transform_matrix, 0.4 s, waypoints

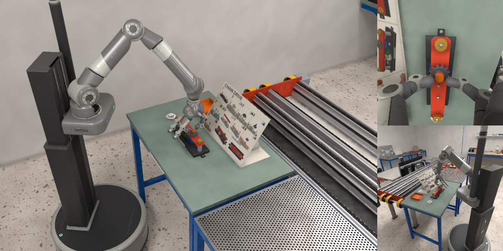R 590 108 112, 0 0 -100, -84 -54 0, 23, tips 0 -24 158, 30 125 157, 0 22 160, -30 125 157. Base. Camera 704 -1501 1352, -7 80 -60, 100 9 0
matrix: 0.537 -0.843 -0.002 0.590 -0.843 -0.537 -0.004 0.108 0.002 0.004 -1.000 0.112; gripper: 0.023; thumb: 0.000 -0.024 0.158; index: 0.030 0.125 0.157; middle: 0.000 0.022 0.160; ring: -0.030 0.125 0.157
base: 0.000 0.000 0.000

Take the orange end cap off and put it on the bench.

matrix: 0.537 -0.844 -0.001 0.589 -0.844 -0.537 -0.004 0.108 0.003 0.003 -1.000 0.106
